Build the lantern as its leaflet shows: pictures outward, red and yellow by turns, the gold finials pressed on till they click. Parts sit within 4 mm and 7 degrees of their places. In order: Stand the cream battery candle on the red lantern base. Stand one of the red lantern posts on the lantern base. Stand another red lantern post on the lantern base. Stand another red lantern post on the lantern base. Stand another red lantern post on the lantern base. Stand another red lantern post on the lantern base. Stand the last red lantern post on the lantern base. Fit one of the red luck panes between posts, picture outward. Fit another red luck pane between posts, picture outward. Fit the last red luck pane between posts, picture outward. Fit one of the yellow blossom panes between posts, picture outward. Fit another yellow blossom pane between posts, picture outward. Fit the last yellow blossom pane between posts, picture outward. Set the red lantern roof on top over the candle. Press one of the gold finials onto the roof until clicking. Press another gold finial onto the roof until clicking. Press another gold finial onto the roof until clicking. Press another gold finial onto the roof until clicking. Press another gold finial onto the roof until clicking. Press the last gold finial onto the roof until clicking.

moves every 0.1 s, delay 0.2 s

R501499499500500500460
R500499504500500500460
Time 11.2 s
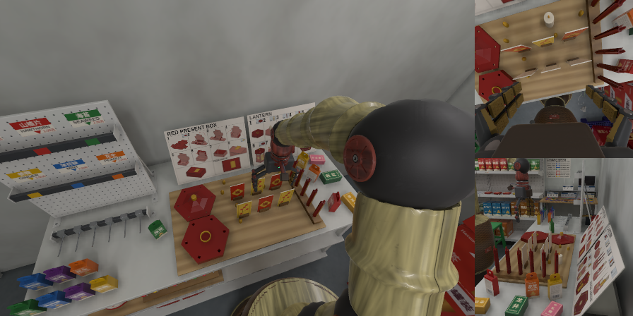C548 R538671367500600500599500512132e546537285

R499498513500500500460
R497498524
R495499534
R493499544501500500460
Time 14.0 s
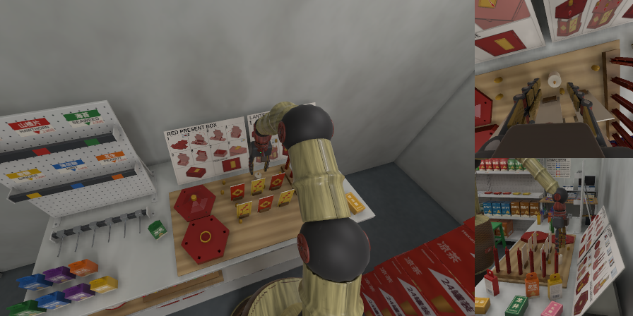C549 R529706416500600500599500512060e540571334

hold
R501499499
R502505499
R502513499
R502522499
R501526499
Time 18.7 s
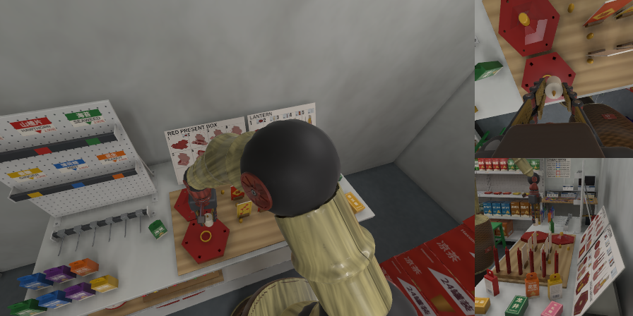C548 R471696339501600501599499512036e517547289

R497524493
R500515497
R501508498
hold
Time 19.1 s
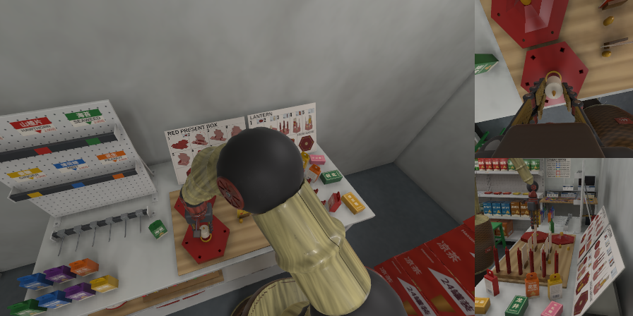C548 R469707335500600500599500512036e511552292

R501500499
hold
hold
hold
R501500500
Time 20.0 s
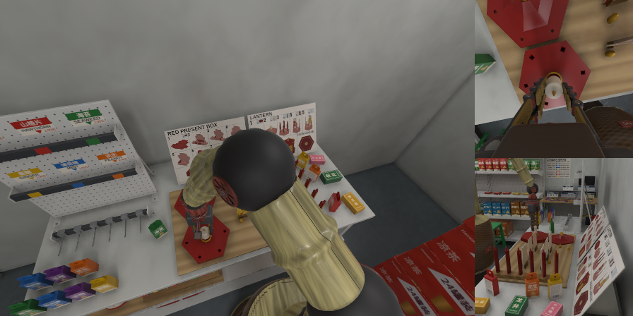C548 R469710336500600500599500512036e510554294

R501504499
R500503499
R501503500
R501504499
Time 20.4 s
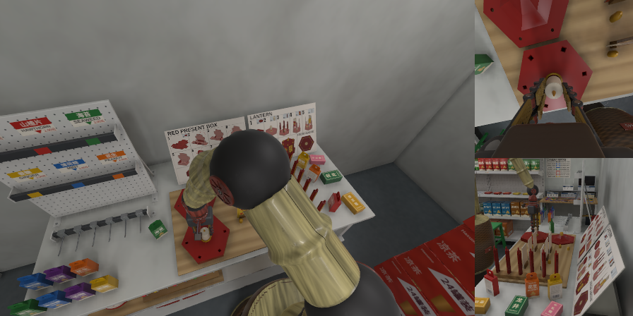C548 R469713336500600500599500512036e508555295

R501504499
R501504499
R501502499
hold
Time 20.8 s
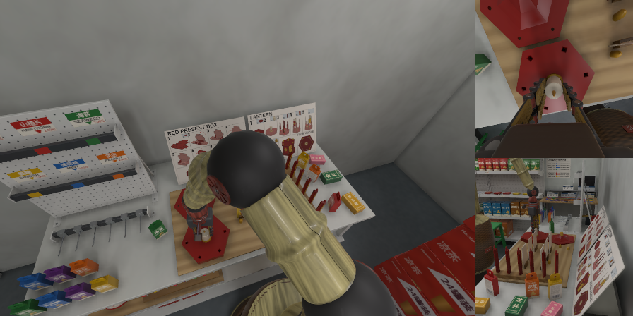C548 R469715336500600500599500512036e507556296

R501498499
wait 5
R502498499500500500516
hold
hold
hold
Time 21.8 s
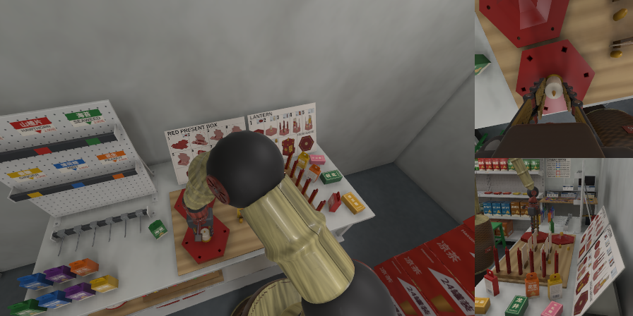C548 R469715336500600500599500512036e507556296

hold
hold
hold
R501499499
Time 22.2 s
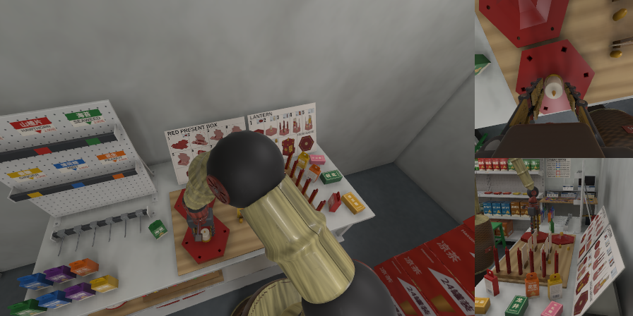C548 R469715336500600500599500512052e507556296

hold
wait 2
R501489499
R501478499
R501464499500501500500
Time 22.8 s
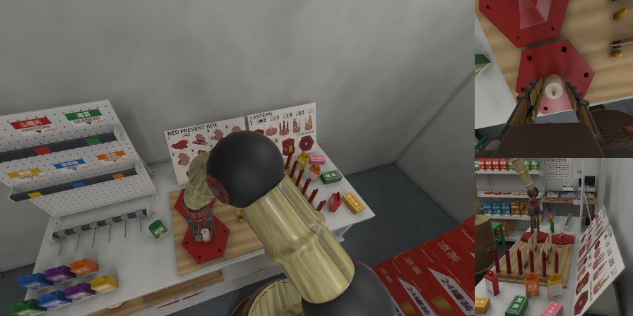C548 R469714335500600500599500512052e508556295

R503454500500503500490
R510446502500506500500
R520444504500510500500
R533449507500513500500
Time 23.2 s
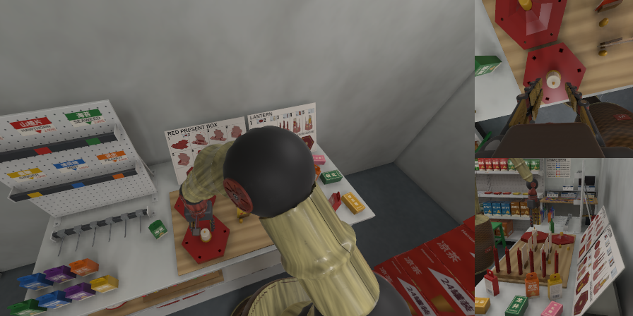C548 R471696336500600500600500507052e517546287

R545459509499514499500
R554470511499516499500
R559480512500518499500
R562489512500519499500
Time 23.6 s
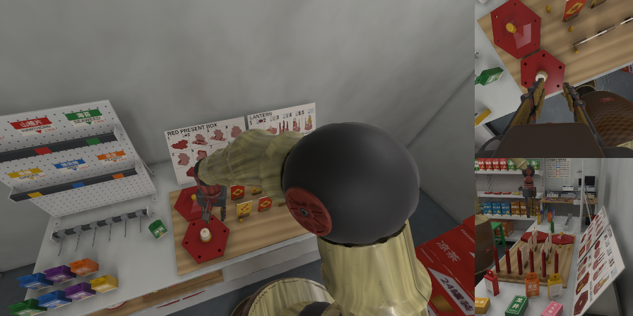C548 R488678340499600500599501486042e532537277

R562494512500520498500
R563497512500521498500
R563498512500521498500
R564498512500522498500
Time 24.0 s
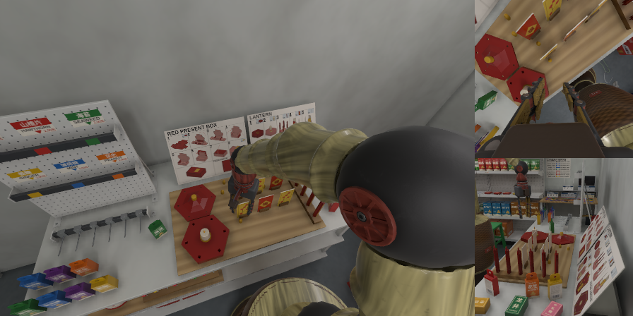C548 R514675346499600500591501458042e541535273

R564499512500522498500
R564499512500521498500
R563499512500521498500
R563499512501520498500
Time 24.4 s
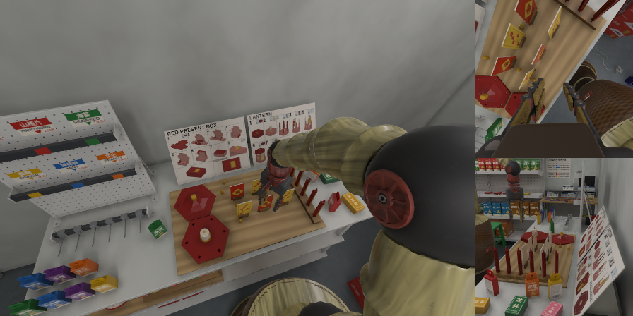C548 R540675351499600499573501432042e547535275

R564500512501519498500
R564501512500518498500
R563502513500516499500
R559504512500514499500
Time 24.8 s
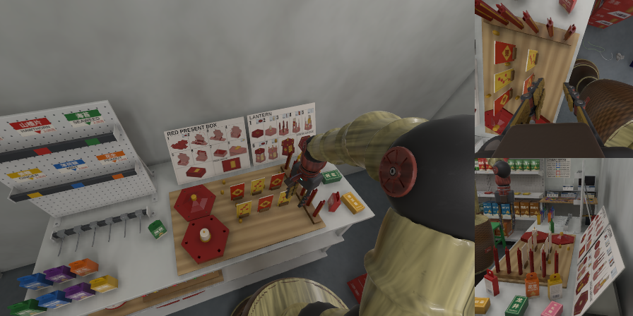C548 R567676357499600500551500414042e554537280

R553507510500512498500
R542510507500508498500
R532511505501506498500
R520511503501504498500
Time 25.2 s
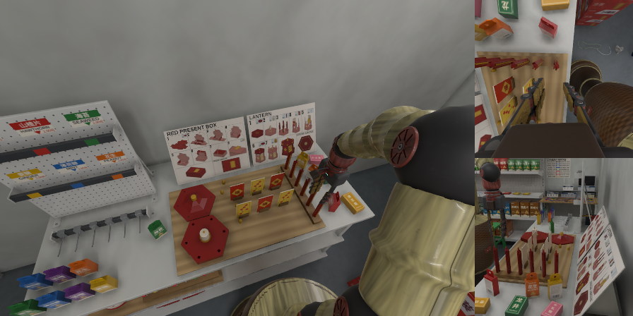C548 R588679362498600499535500406042e562541288

R509510501
R502505500
R500501499
hold
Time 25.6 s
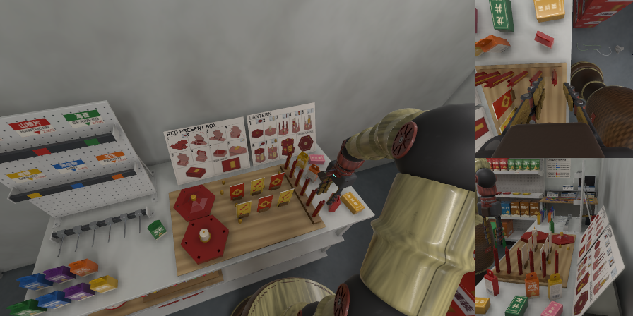C549 R594683363500600500532500405042e565543291

R499499498500501500500
hold
hold
hold
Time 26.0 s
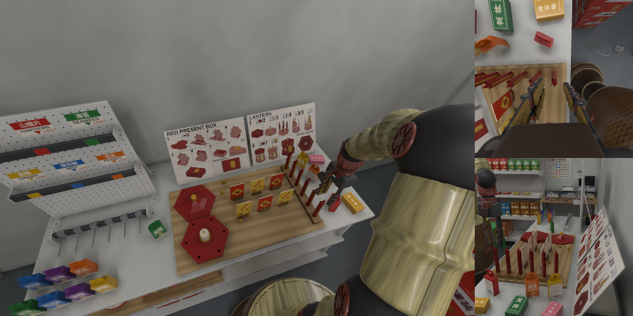C548 R594684363500600500531500405042e565543292

R500498499
R499498499
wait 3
R499509499
R500520499
R500532499
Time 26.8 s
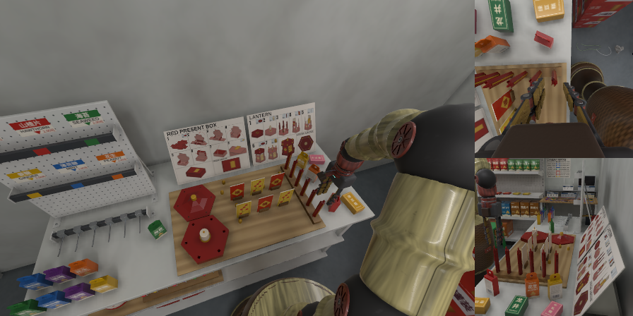C548 R594684363500600500531500405042e566543293

R500536500
R499533498
R499524499
R499514498
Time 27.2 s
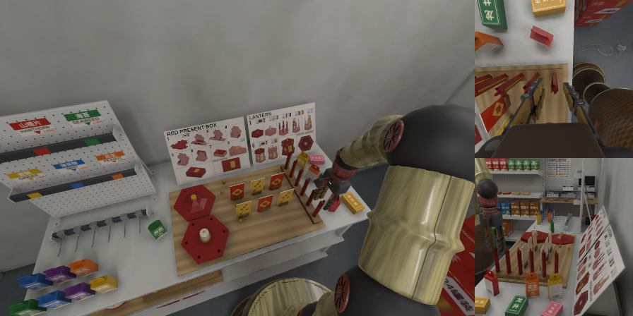C549 R594698363500600499531499405042e569550301

R499507498
hold
hold
R500498500500500500466
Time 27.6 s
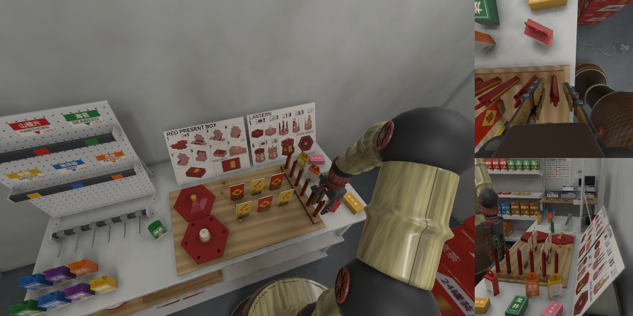C549 R594705363500600500531500405042e570552304

hold
hold
hold
hold
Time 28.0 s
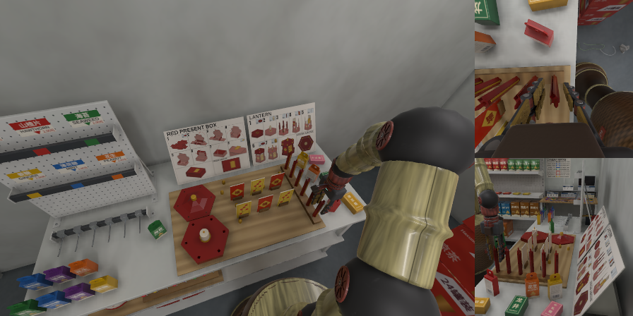C549 R594705363500600500531500405042e571552304

hold
hold
hold
hold
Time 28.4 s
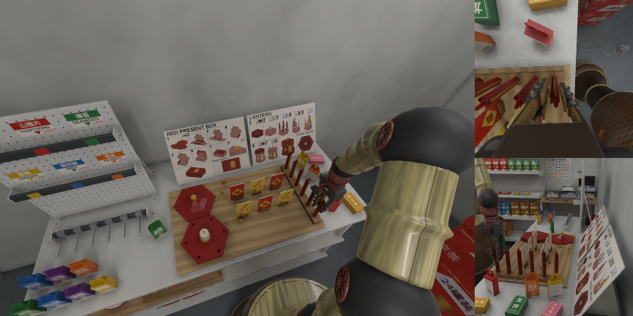C549 R594705363500600500531500405016e571552304

hold
hold
hold
hold
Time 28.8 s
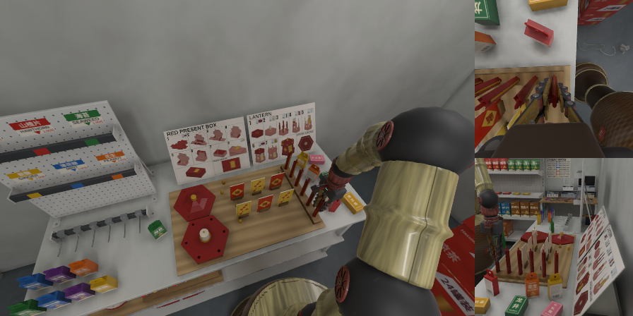C549 R594705363500600500531500405015e571552304

hold
R499490499
R498480498
R491469496501499499500
R481465492500497500500
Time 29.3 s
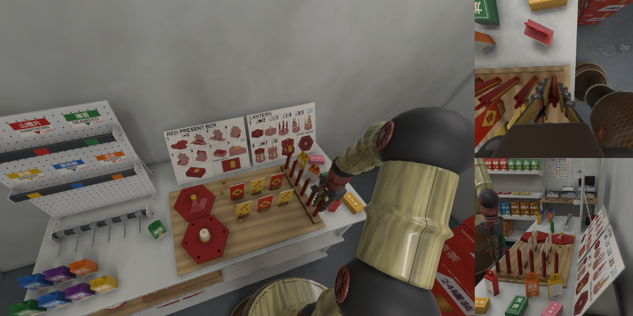C549 R594702363500600500531500405015e569550301

R466468486500496500500
R452476483500495500500
R445485480499493500500
R443491479499492501500
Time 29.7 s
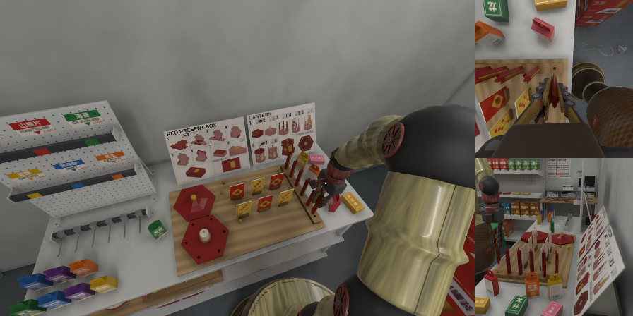C548 R583689359501600501535501406015e560542289

R443495479499492502500
R443497478499492502500
R443499478499492502500
R443499478500491502500
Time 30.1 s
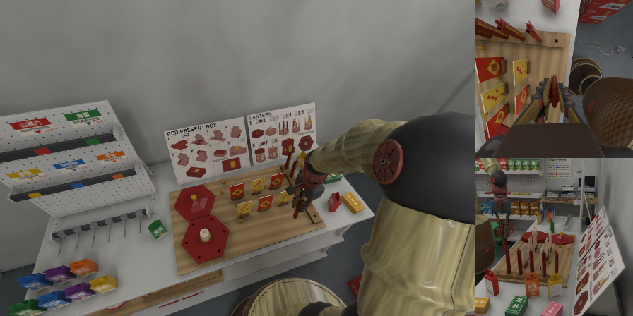C548 R559686351502600500546500411015e551538280

R443499478500491502500
R443499478499491502500
R443500478499491502500
R443500479499491502500
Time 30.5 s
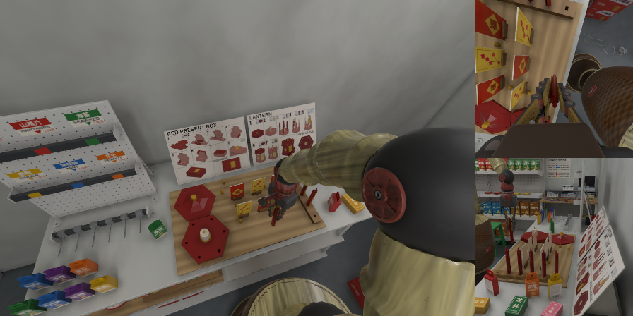C548 R535686341502600501557500418015e545537274

R444500479499491502500
R444501478499492502500
R445503478499493502500
R447506480499494502500
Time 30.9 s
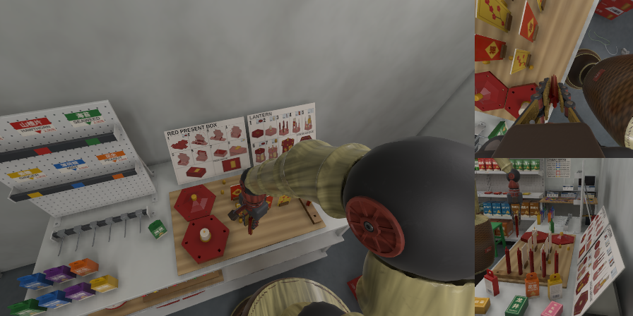C548 R510686333502600501567499426015e538537272

R454509482499495502500
R463513485499496502500
R476516491
R488517495
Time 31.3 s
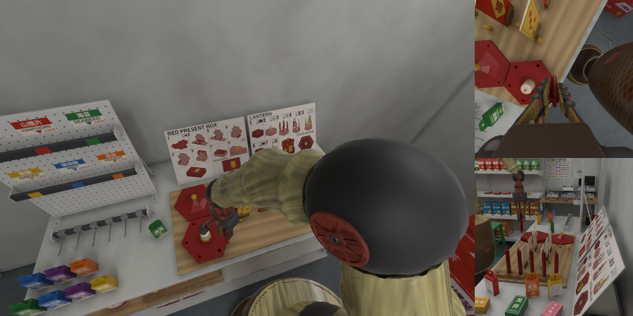C548 R489689325502600501573499432015e530539275

R497513497
R500508499
R501503499
hold
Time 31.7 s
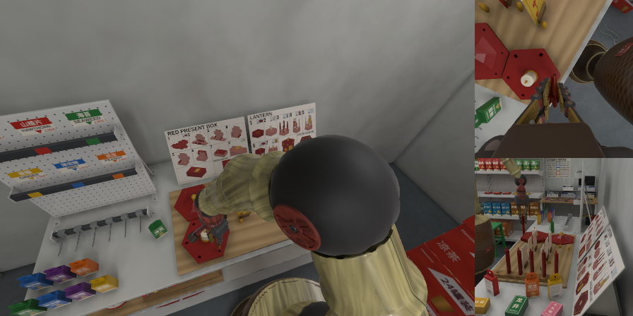C548 R484696323500600500574500433015e526542278

hold
R501499499500499500500
hold
hold
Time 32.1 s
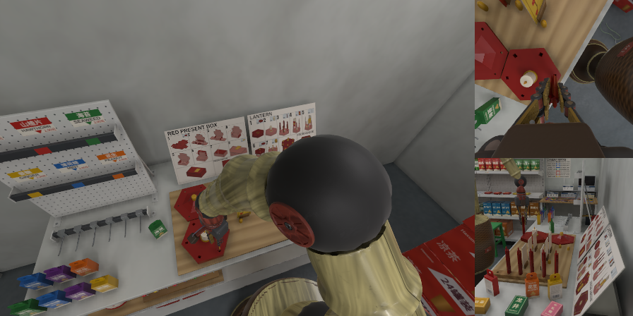C548 R484697323500600500574500433015e525542278

R501501499
R501504499
R501505500
R501504500
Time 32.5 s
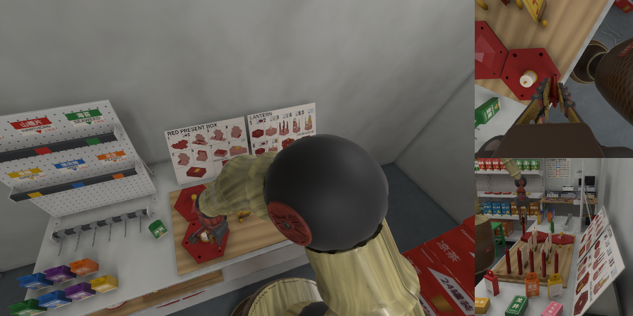C548 R484698323500600500575500433015e524543279

R501503499
R501504499
R501504499
R501504500
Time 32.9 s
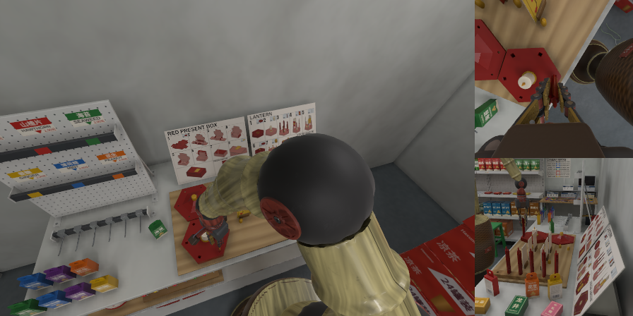C548 R484701323500600500575500433015e523544281

R501504500
R501504499
hold
R501498499
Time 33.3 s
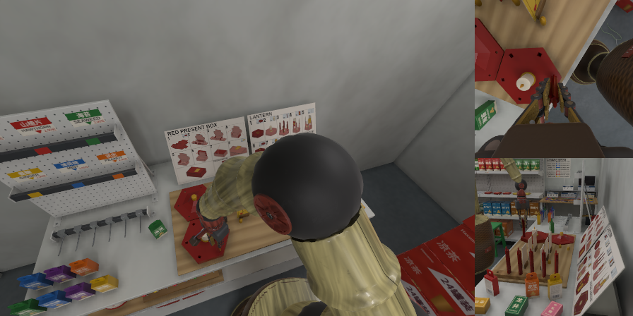C548 R484703323500600500575499433015e522545282

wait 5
R501499499500500500519
hold
hold
hold
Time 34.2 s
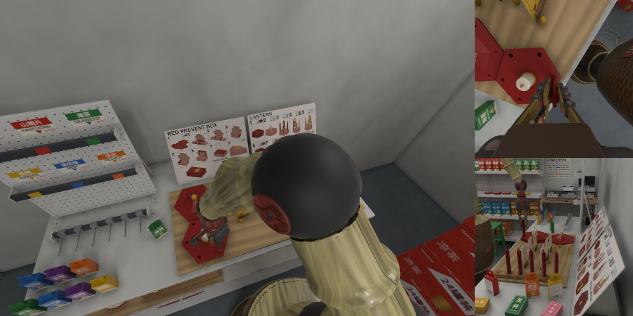C548 R484703323500600500575499433015e522545282

hold
R501498499
hold
hold
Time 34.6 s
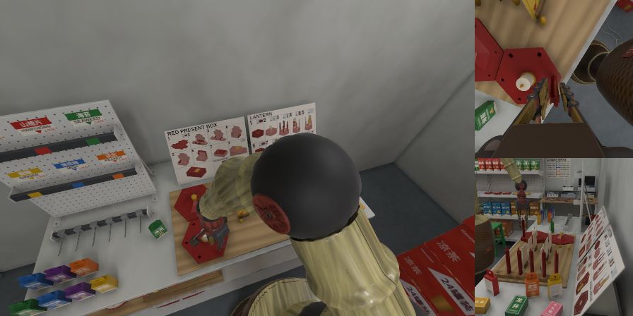C548 R484703323500600500575499433034e522545282

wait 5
R502499500
hold
hold
hold
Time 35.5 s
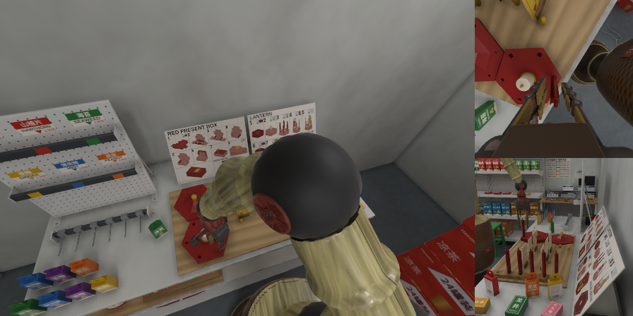C548 R484703323500600499575499433034e522545282

R501489499
R501478499
R501464499
R503455499
R510450503500501500500
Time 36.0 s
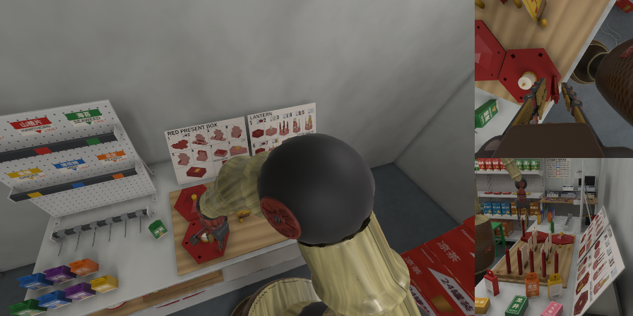C548 R484697323500600500575500433034e527541277

R520451509500502500508
R536464518500504500500
R550480525500506499500
R557490528499507499500
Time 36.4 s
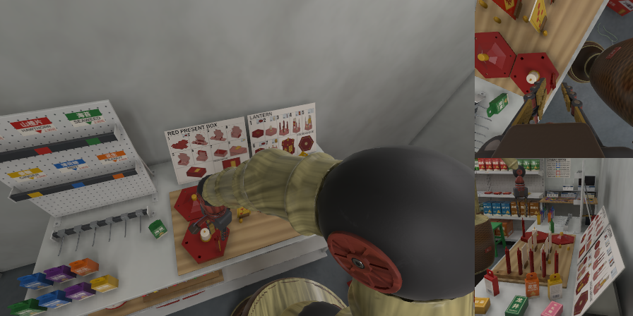C548 R490677326499600501573501432034e539535266

R558494528500507499500
R558497528500508498500
R558498527500509498500
R558499528501509498500
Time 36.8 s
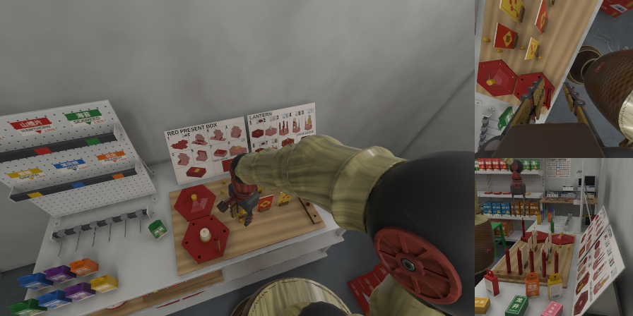C548 R513673338498600500566501425042e544534266

R559499527501509498500
R559499527501510498500
R559500528500510498500
R559500528500509498500
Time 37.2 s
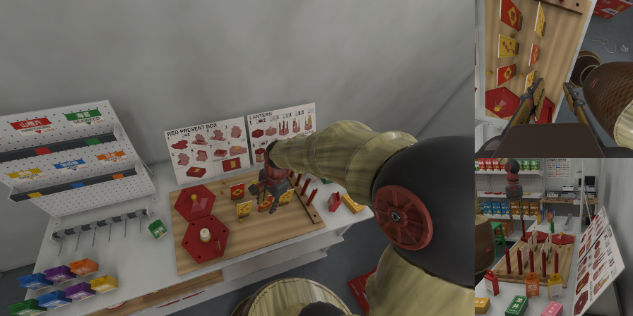C548 R537673350499600500555501416042e548535273

R559500528501509498500
R558501528501508498500
R558503527501508498500
R558508527500507499500
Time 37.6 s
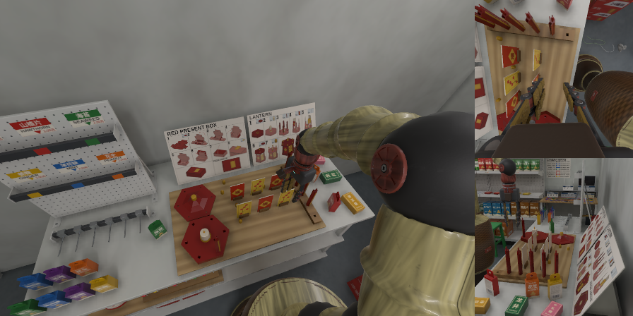C548 R561673363499600500543500410042e554538284

R555514526500506499500
R544528520501505498500
R529542513501503498500
R514547505
